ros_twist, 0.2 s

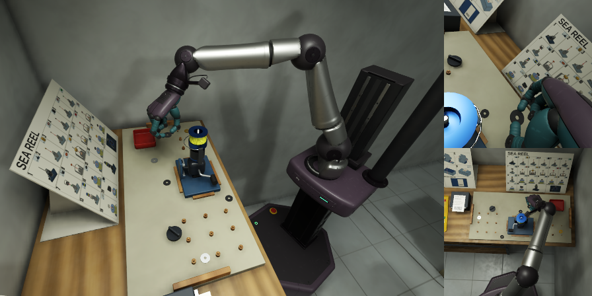R 559 -303 1035, -1 11 -99, 99 14 0, 9, tips 18 29 107, 18 63 108, 7 44 65, -10 41 58, -21 41 53. Base. Camera 809 232 1484, -52 -57 -64, -79 61 9

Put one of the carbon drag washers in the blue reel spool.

twist: {linear: {x: -0.110, y: 0.120, z: 0.150}, angular: {x: -0.01, y: 0.00, z: -0.44}}
gripper: {position: 0.000}
thumb: {thumb_x: 0.000, thumb_y: 0.000, thumb_z: 0.000}
index: {index_x: 0.000, index_y: 0.000, index_z: 0.000}
middle: {middle_x: 0.000, middle_y: 0.000, middle_z: 0.000}
ring: {ring_x: 0.000, ring_y: 0.000, ring_z: 0.000}
little: {little_x: 0.000, little_y: 0.000, little_z: 0.000}
cmd_vel: {linear: {x: 0.000, y: 0.000}, angular: {z: 0.00}}
